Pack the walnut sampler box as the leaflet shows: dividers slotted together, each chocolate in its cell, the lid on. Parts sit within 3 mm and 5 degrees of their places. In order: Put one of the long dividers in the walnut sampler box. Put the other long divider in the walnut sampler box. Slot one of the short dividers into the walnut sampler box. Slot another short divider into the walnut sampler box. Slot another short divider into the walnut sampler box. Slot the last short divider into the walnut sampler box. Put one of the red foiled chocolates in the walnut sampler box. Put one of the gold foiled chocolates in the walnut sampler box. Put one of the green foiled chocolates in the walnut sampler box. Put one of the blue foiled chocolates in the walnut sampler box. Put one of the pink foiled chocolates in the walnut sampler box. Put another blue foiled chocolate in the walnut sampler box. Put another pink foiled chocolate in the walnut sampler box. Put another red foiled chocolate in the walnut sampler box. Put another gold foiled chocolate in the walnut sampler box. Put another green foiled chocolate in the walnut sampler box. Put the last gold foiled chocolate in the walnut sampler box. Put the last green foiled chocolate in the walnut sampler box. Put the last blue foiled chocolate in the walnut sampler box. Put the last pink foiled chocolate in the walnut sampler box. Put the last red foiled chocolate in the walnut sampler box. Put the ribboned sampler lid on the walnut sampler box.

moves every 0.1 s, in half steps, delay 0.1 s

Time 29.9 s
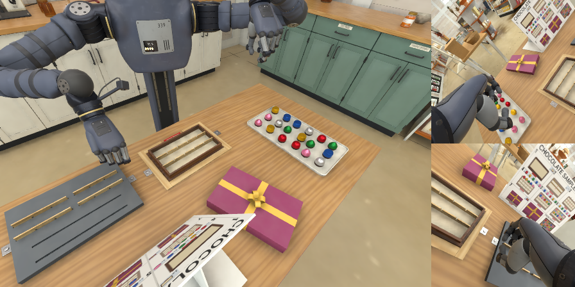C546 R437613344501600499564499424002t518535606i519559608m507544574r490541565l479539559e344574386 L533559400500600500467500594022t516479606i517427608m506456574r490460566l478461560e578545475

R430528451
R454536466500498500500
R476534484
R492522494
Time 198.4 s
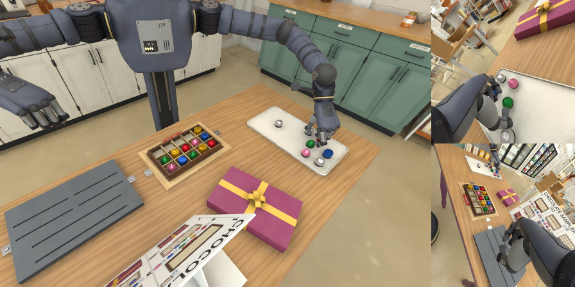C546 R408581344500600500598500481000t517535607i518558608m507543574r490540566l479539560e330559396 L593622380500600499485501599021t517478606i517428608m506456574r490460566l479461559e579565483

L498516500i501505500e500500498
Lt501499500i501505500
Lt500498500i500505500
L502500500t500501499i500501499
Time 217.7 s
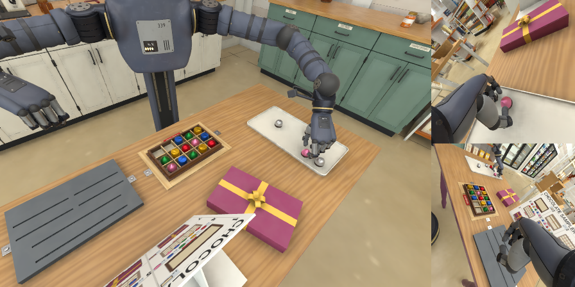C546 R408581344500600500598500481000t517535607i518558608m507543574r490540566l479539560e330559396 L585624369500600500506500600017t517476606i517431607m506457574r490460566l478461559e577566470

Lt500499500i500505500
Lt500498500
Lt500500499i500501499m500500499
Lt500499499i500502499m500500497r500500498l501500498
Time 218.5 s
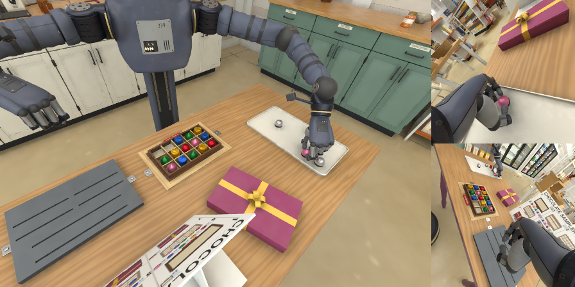C546 R408581344500600500598500481000t517535607i518558608m507543574r490540566l479539560e330559396 L585626368500600500506500600014t517474606i517434608m507457571r490460563l479461557e577567470

L500484500m500500497l500499498
L498466500m500500497r500499498
L492452500
L480444502
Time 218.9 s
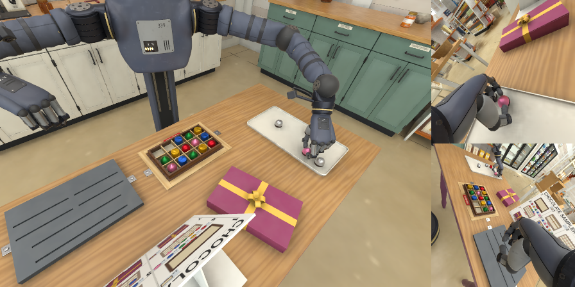C546 R408581344500600500598500481000t517535607i518558608m507543574r490540566l479539560e330559396 L585623368500600500506500600013t517473607i518434608m507456567r491460560l479460554e577566471

L452442500m500499500r499499499l500499499
L426446501
L406466501
L396486503e500490496
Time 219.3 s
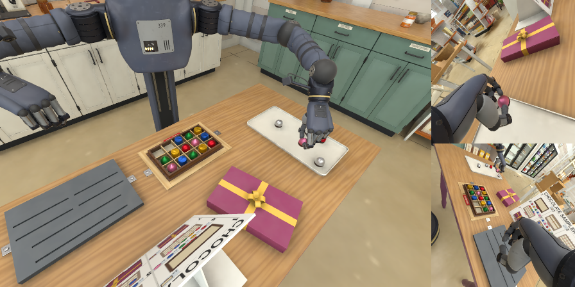C546 R408581344500600500598500481000t517535607i518558608m507543574r490540566l479539560e330559396 L576611369500600500506500600013t517473607i518434608m507456566r490459559l479459554e578562472

L390498503e498494488
L388500501e496496480
L388502501
L388500501
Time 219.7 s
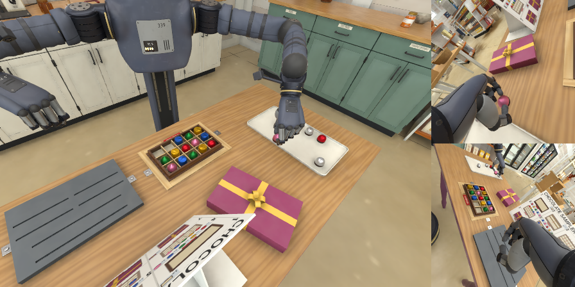C546 R408581344500600500598500481000t517535607i518558608m507543574r490540566l479539560e330559396 L553609369501600500506500600013t517473607i518434608m507456567r490459559l478459553e577561470

L390500503
L390500503
L388500503e480502444
L388500501e475500438
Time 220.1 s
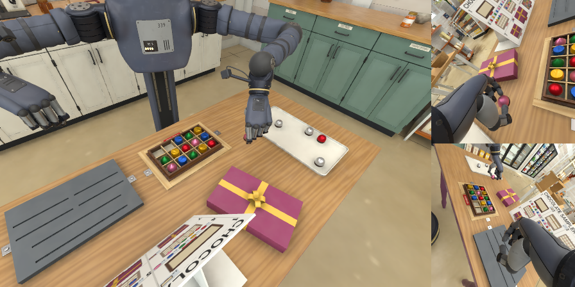C546 R408581344500600500598500481000t517535607i518558608m507543574r490540566l479539560e330559396 L529609369500600500506500600013t517473607i518434608m507456567r490459559l478459553e575562462

L390500501e469504434
L390500503e463506430
L388500503e457502426
L390500503
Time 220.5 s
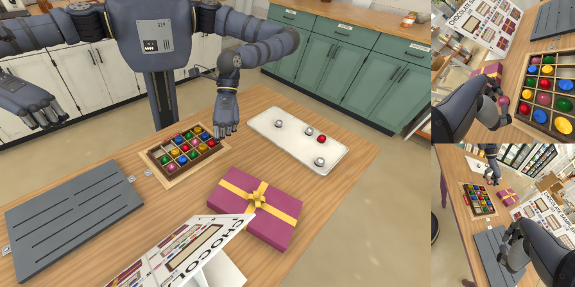C546 R408581344500600500598500481000t517535607i518558608m507543574r490540566l479539560e330559396 L505609370500600500506500600013t517473607i518434608m507456567r490459559l478459553e568563448

L390500501
L390502501
L396512503
L406522503e436512443
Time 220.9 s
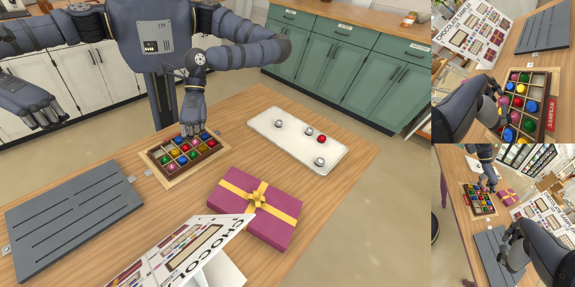C546 R408581344500600500598500481000t517535607i518558608m507543574r490540566l479539560e330559396 L482610370500600500506500600013t517473607i518434608m507456567r490459559l478459553e556564432

L432530503
L462530500
L484522502
hold
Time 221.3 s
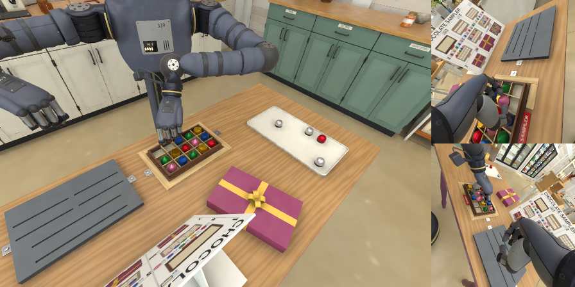C546 R408581344500600500598500481000t517535607i518558608m507543574r490540566l479539560e330559396 L467615370501600500506500600013t517473607i518434608m507456567r490459559l478459553e545568423

L500500500
hold
hold
L502514502
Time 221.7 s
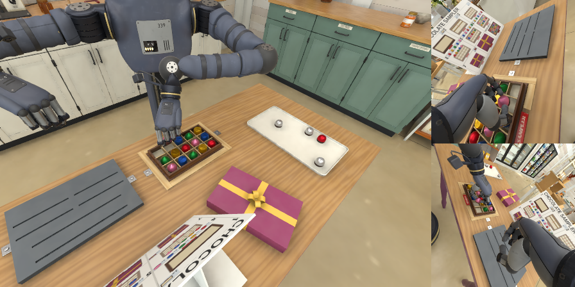C546 R408581344500600500598500481000t517535607i518558608m507543574r490540566l479539560e330559396 L466616371500600500506500600013t517473607i518434608m507456567r490459559l478459553e545568423

L502530502
L500534502
L500530500t500498499i500503499
L500518500t500499500i500501500
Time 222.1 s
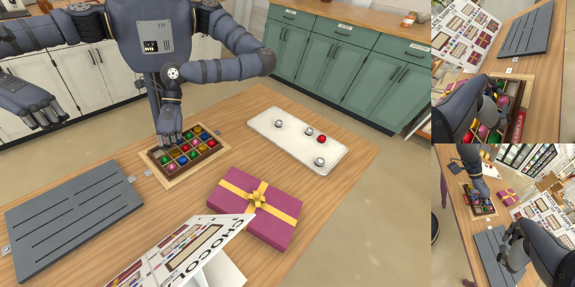C546 R408581344500600500598500481000t517535607i518558608m507543574r490540566l479539560e330559396 L466622371500600500506500600013t517473607i518434608m507456567r490459559l478459553e545571423

Lt500501500i500499500
Lt500503500i500498500
Lt500504501i500496500
Lt499503500i499495500m500501503r500500502l500500502
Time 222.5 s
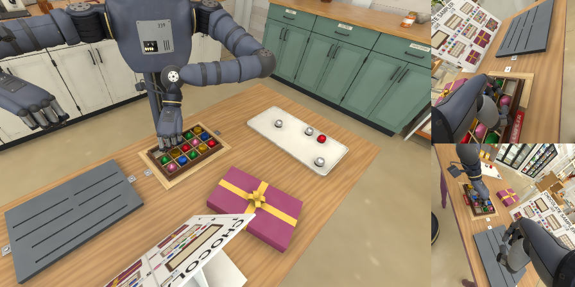C546 R408581344500600500598500481000t517535607i518558608m507543574r490540566l479539560e330559396 L466624371500600500506500600016t517475607i518433608m507456567r490459559l478459553e545573423

Lm500501505r500501504
Lm500500505r500501505l501502504
Li500500499m500500504r500501504l501502503
Lm500500503r500500502l501501503
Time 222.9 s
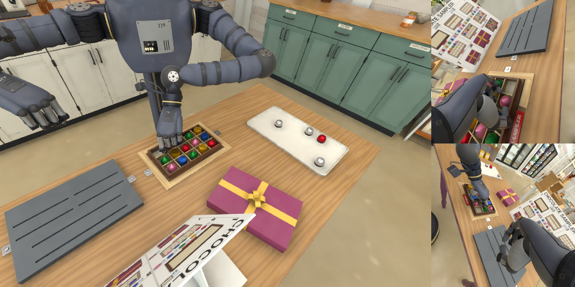C546 R408581344500600500598500481000t517535607i518558608m507543574r490540566l479539560e330559396 L466624371500600500506500600020t516477607i517429608m507456572r490460564l479460557e545573423

Lr500500502l500500502
hold
hold
L500488500
L500476500t500502499i499498500
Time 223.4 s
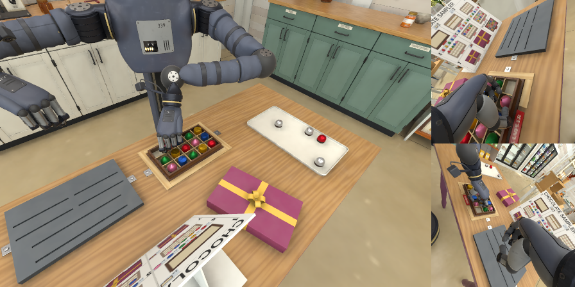C546 R408581344500600500598500481000t517535607i518558608m507543574r490540566l479539560e330559396 L466623371500600500506500600020t516477607i517429607m507456574r490460566l478461559e545573423

L506468502
L516466502t500501500i500499500e516474506
L538458504
L562456507
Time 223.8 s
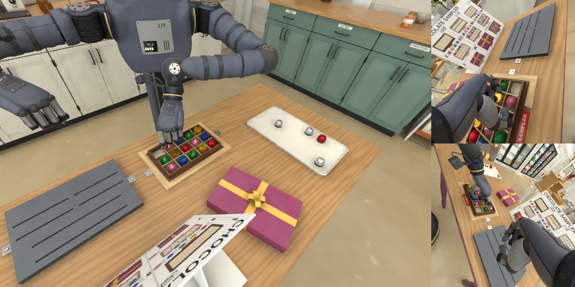C546 R408581344500600500598500481000t517535607i518558608m507543574r490540566l479539560e330559396 L469617371500600500506500600022t516479606i517427607m507456574r490460566l479461559e546569424

L588470511
L604490513
L610498515e571492583
L610500515e563488585
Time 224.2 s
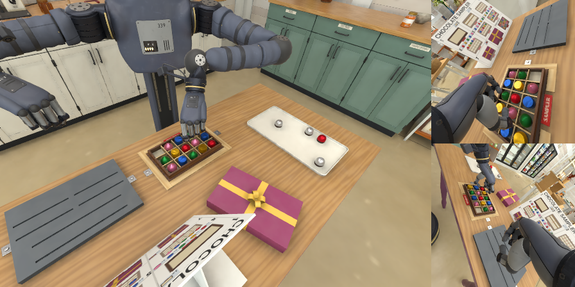C546 R408581344500600500598500481000t517535607i518558608m507543574r490540566l479539560e330559396 L488611373500600500506500600022t516479607i517428607m507456574r490460566l479461559e559565435

L610500513e559486589
L610502513
L612500513
L612500513
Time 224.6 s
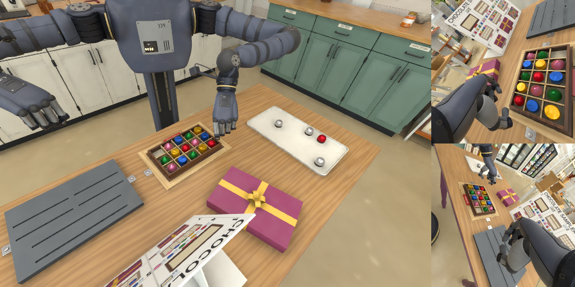C546 R408581344500600500598500481000t517535607i518558608m507543574r490540566l479539560e330559396 L511612376500600500506500600022t516479607i517428607m507456574r490460566l479461559e571563454

L610500513
L610500513
L610500515
L610500515e511486560
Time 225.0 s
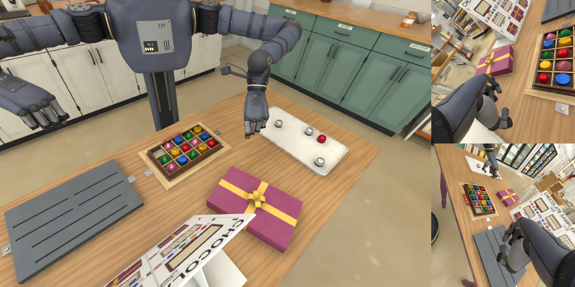C546 R408581344500600500598500481000t517535607i518558608m507543574r490540566l479539560e330559396 L535612379500600500506500600022t516479607i517428607m507456574r490460566l479461559e577562471

L610500513
L610498513
L610500513
L610500513
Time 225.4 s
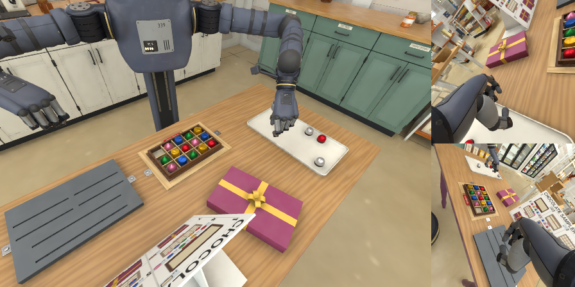C546 R408581344500600500598500481000t517535607i518558608m507543574r490540566l479539560e330559396 L559611382500600500506500600022t516479607i517428607m507456574r490460566l479461559e579560483

L610500515
L610500513
L612500513
L610502513
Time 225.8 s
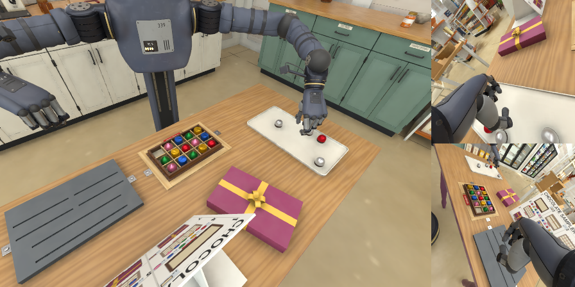C546 R408581344500600500598500481000t517535607i518558608m507543574r490540566l479539560e330559396 L582612385500600500506500600022t516479607i517428607m507456574r490460566l479461559e579560488

L602516513e500498490
L592530511e500502480
L566534507e498512484
L538534506e500514484
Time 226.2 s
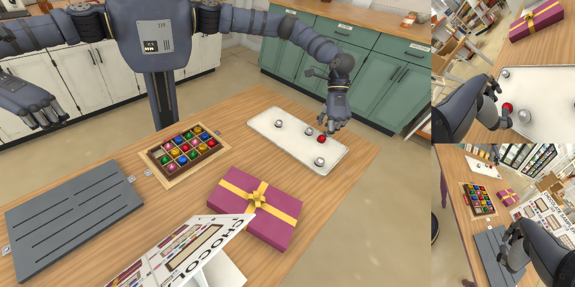C546 R408581344500600500598500481000t517535607i518558608m507543574r490540566l479539560e330559396 L603616387500600500506500600022t516479607i517428607m507456574r490460566l479461559e579561485

L516522504
hold
hold
hold
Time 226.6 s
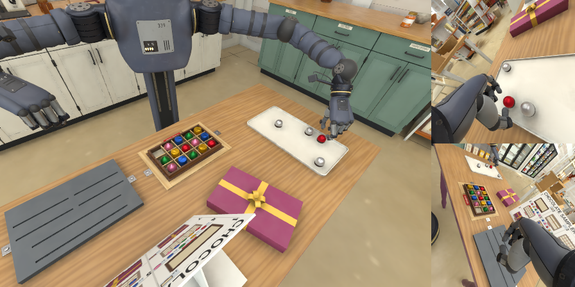C546 R408581344500600500598500481000t517535607i518558608m507543574r490540566l479539560e330559396 L606619388500600500506500600022t516479607i517428607m507456574r490460566l479461559e579563484

hold
L500512496
L500524494t501496500i501504500
L500530494t501495500i501505500
L500526498
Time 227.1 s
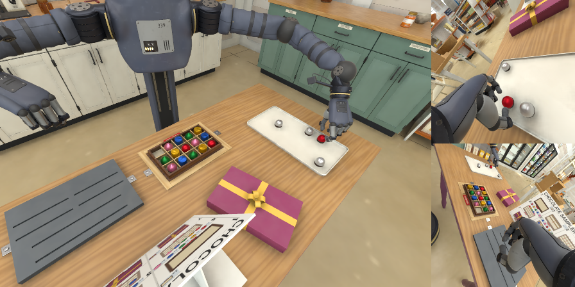C546 R408581344500600500598500481000t517535607i518558608m507543574r490540566l479539560e330559396 L606622387500600500506500600021t517478607i517428607m507456574r490460566l479461559e579563483

L500516500i500505500
Lt500498500i500505500
Li500505500
Lt500501499i500501499
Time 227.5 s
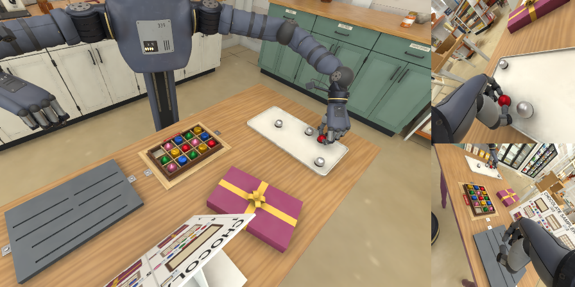C546 R408581344500600500598500481000t517535607i518558608m507543574r490540566l479539560e330559396 L606626387500600500506500600014t517474607i517434608m507456574r490460566l479461559e579565482

Lt500498498i501502498m500500497r500500497l500500498
hold
Lt500496499i500503499m500500497r500500497l501500497
Li500504499m500500497r500500497
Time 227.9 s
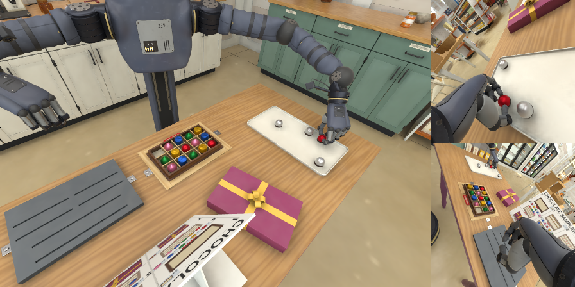C546 R408581344500600500598500481000t517535607i518558608m507543574r490540566l479539560e330559396 L606626387500600500506500600014t517474606i518434607m507456572r490460564l478461558e579565482

L500496500m500500497r500500497l501499498
L500482500m500500497l500499498
L498464500
L490450498t500498499m500499498r500499499l500500498
